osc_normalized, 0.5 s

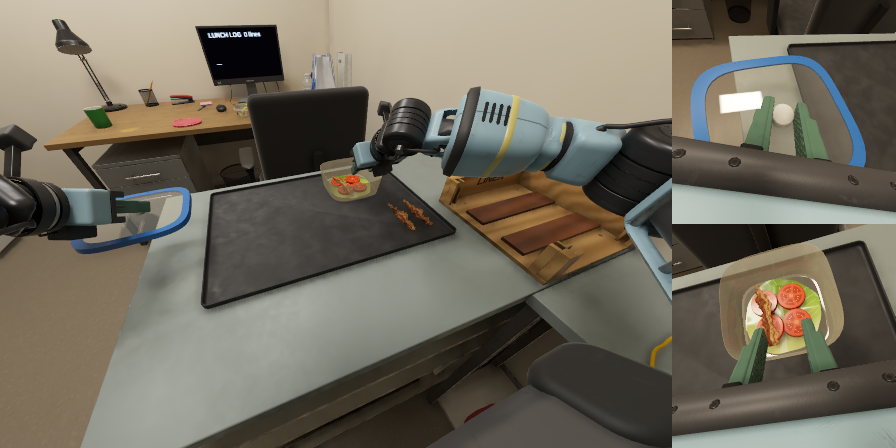R 714 -294 99, 71 -2 -70, -3 -100 0, 38. L 681 191 131, 74 -31 -59, -38 -92 0, 22. Base. Head -22 41. Camera 240 -31 374, 70 -28 -66, -37 -93 0

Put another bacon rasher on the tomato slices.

[-0.581, -0.256, -0.059, 0.000, -0.041, 0.012, 0.32, 0.000, 0.000, 0.000, 0.000, 0.000, 0.000, 0.75, 0.000, 0.000, 0.000, 0.000, 0.000]
